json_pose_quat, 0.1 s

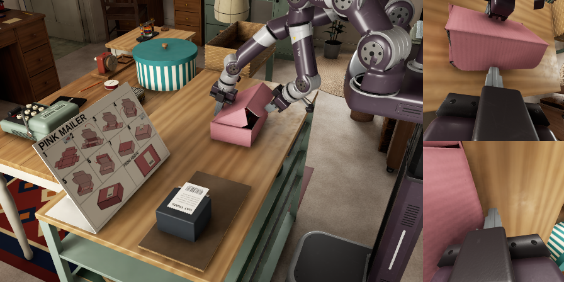R 615 11 911, 27 2 -96, 96 6 27, 0. L 396 28 991, 62 -30 -73, -17 -95 25, 0. Base. Camera 57 1255 1689, 35 -75 -56, -91 -42 0
{"right": {"position": [0.615, 0.011, 0.911], "rotation": [0.093, 0.680, 0.720, 0.099], "gripper": 0.000}, "left": {"position": [0.396, 0.028, 0.991], "rotation": [0.147, 0.928, -0.039, 0.339], "gripper": 0.000}, "base": [0.000, 0.000, 0.000]}

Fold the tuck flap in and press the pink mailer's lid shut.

{"right": {"position": [0.612, 0.010, 0.908], "rotation": [0.093, 0.683, 0.717, 0.098]}, "left": {"position": [0.401, 0.028, 0.987], "rotation": [0.148, 0.929, -0.039, 0.338]}}
